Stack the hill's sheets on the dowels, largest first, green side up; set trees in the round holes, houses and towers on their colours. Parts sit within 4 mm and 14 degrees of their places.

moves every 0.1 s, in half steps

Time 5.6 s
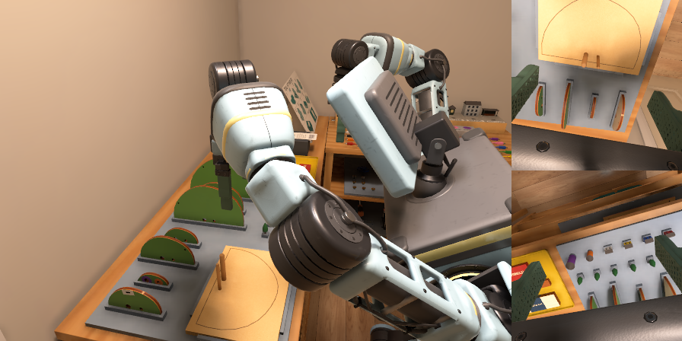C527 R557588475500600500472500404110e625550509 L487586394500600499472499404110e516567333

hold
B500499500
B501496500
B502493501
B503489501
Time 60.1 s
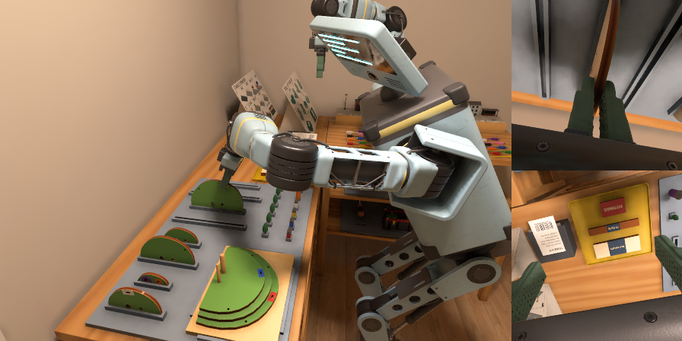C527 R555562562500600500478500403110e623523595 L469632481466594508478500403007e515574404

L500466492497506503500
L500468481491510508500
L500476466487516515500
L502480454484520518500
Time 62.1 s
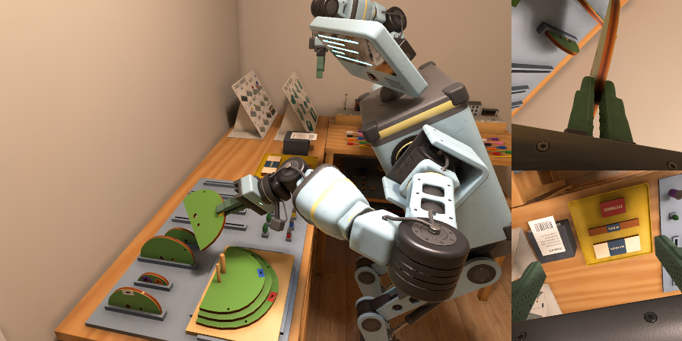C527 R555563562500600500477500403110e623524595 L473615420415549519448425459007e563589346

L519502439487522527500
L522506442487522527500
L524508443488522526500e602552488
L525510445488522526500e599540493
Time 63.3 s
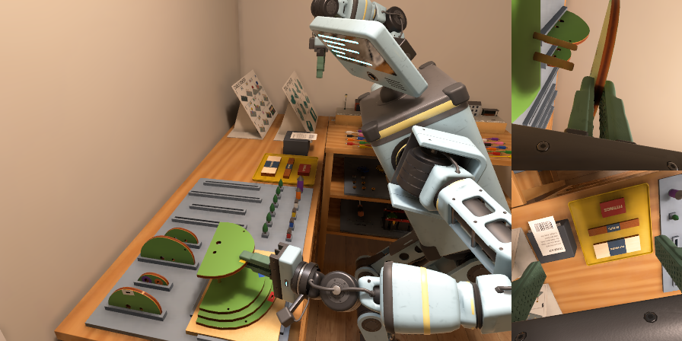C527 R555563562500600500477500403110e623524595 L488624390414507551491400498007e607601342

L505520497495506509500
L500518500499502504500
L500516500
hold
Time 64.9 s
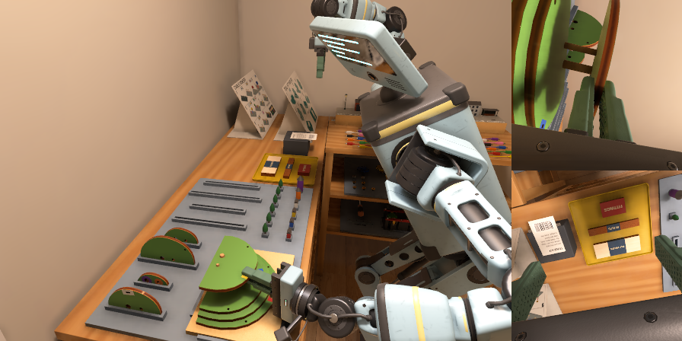C527 R555563562500600500477500403110e623524595 L489634389417503555497400501007e605606342

L500510500
L502510501
L500512500
L500512500
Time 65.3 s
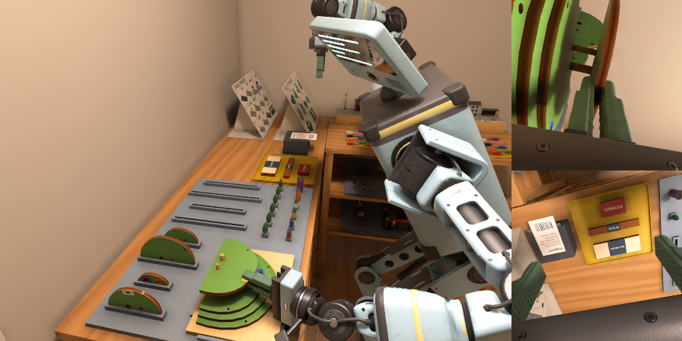C527 R555563562500600500477500403110e623524595 L489636389417503555497400501007e605607342

L500512500
L500510500
hold
hold
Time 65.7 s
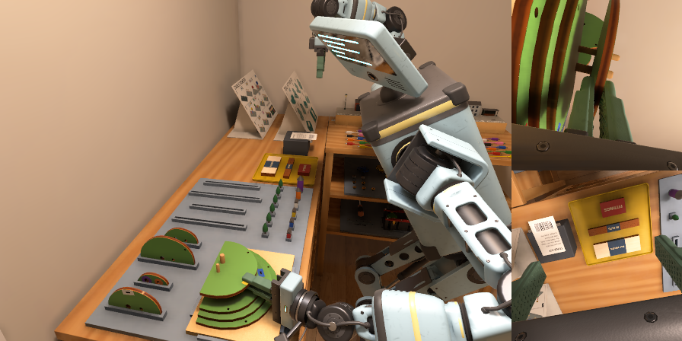C527 R555563562500600500477500403110e623524595 L489638389417503555497400501007e604608342

hold
L500500500500500500523
hold
hold
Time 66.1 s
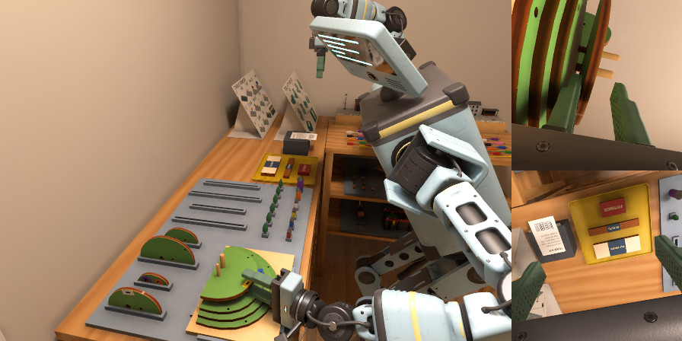C527 R555563562500600500477500403110e623524595 L489638389417503555497400501030e604608342

hold
L505498497
L513498491
L523498486
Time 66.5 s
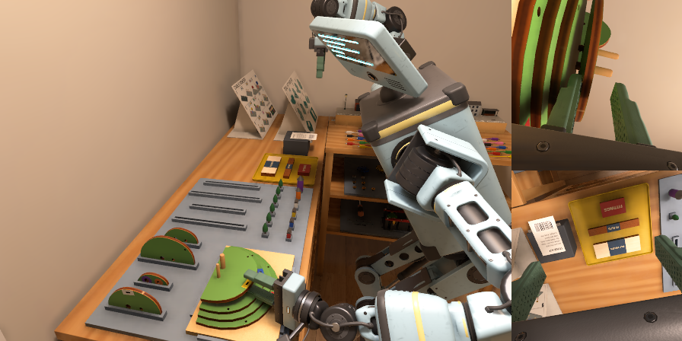C527 R555563562500600500477500403110e623524595 L490638388417503555497400501031e606607342

L529496482
L527492481503496497500
L518482489507492490500
L507472498509488484505
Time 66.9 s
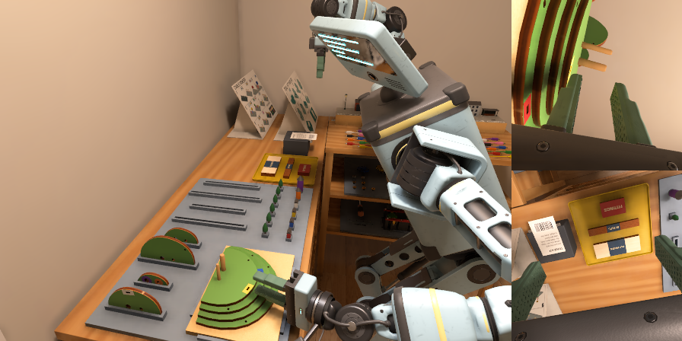C527 R555563561500600500477500403110e623524595 L496635385415506552492400498030e612604343

L499462504512482481500
L496456507515478478500
L491456510517478474500
L483460514517478474500
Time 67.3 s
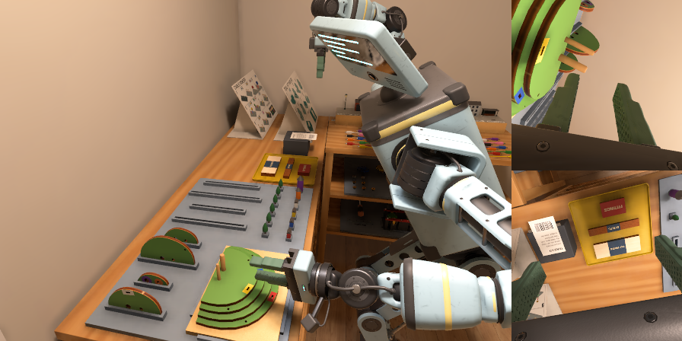C527 R555563562500600500477500403110e623524595 L494626386410516539476404484035e616600343

L476466518516478476500
L473472521516480476500
L468480522517480474500
L464484522517478474500
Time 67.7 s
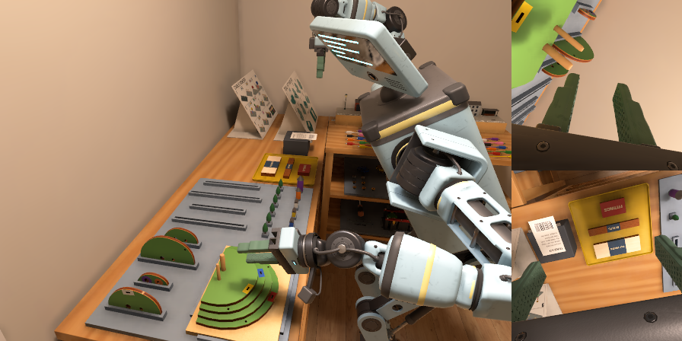C527 R555563562500600500477500403110e623524595 L488621391409530528462413468035e609603342

L461486524516476476500
L461490526514478475500
L461492526515478473500
L459494525517478474500
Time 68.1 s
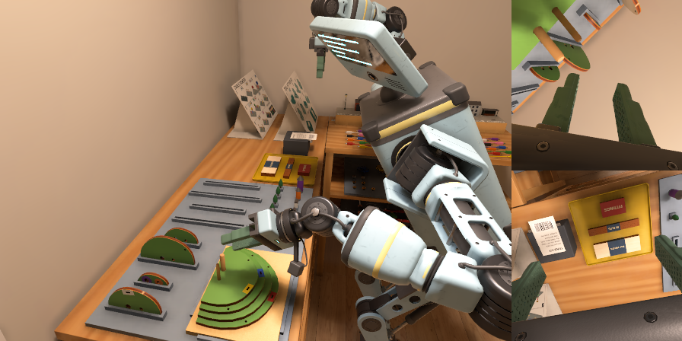C527 R555563562500600500477500403110e623524595 L479619397412545517453426452035e591601341

L458498527516478476500
L458500527516478476500
L458502527515478473500
L458506527515478473500
